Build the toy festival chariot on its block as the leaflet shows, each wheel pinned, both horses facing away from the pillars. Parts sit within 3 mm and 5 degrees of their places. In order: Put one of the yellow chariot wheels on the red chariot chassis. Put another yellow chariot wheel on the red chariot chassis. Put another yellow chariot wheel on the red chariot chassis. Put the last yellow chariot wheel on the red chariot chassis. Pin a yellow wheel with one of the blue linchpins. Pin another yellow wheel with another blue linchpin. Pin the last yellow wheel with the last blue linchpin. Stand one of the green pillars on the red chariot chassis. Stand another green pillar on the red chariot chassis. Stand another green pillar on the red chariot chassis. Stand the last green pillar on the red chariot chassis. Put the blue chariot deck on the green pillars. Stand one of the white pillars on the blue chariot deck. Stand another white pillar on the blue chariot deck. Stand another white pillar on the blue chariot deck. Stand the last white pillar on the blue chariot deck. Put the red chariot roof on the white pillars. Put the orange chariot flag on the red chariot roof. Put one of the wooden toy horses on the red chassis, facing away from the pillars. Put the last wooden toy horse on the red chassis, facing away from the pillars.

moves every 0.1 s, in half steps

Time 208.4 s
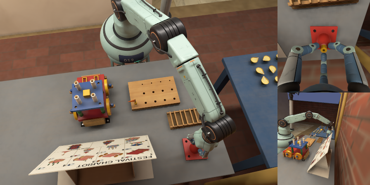C563 R563722298500600500590500457029t500477646i519511646m480512646e523633371

hold
Rt500504500i496498500m503498500
hold
Rt500504500
Rt500504500i496498500m503498500
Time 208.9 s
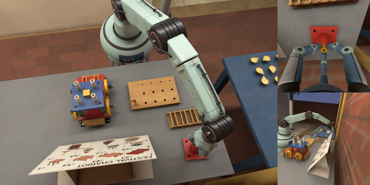C563 R563722298500600500590500457021t500482646i516509646m483510646e523633371

Rt500504500i496498500m503498500
Rt500504500i496498500
Rt500504500i496498500m503498500
Rt500499500i501500500m503498501
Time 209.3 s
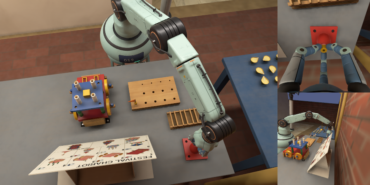C563 R563722298500600500590500457015t500485647i513508647m486508646e523633371

Rm503498501
Rm504498500
Rt500507498i492495497m506497497
Rt500511496i487492494m510495494
Rt500509496i488493494m508495494
Rt500509495i488493493m510494493
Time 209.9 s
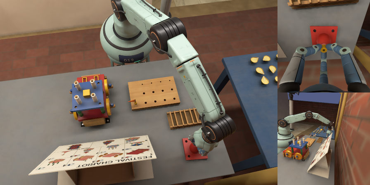C563 R563722298500600500590500457012t500486646i513508647m488507646e523633371

Rt500511495i486491492m512493492
hold
Rm512494493
R500496500
R500480500
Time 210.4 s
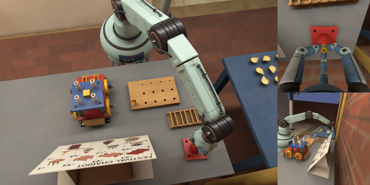C563 R563722298500600500590500457012t500486646i512508646m489507646e523633371

R496458501
R479434509
R459418519t500511494i485491491m512493493
R432420530t500513494i483490490m514492492
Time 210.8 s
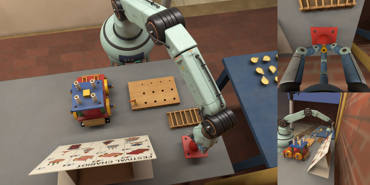C563 R558709299500600500590500457011t500486646i512508646m489507646e519622374

R411434538t500514492i482489488m516491490
R399446543501498502500t500515492i481488487
R396450545m517491490
R396450545501498502500i481487488
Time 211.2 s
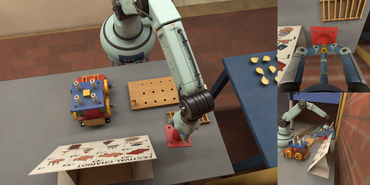C563 R537696308500600500591500458011t500487646i512508646m489506646e507602385

R397450544
R397450544501498502500
R397450544
R395450543503498500500
